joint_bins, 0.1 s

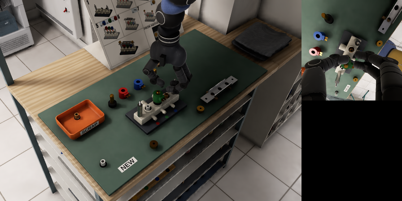R joints 120 21 -120 107 -66 23 -25, 718 -51 106, -3 -1 -100, -95 -30 4, 12, tips 0 -18 159, 15 17 160, -15 16 160. Torso joints 604. Base. Camera 297 534 785, 44 -54 -72, -75 -66 4

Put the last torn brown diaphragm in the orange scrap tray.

125 128 127 128 129 125 128 19 128 128 128 128 128 128 128 128 128 128 128 128 128
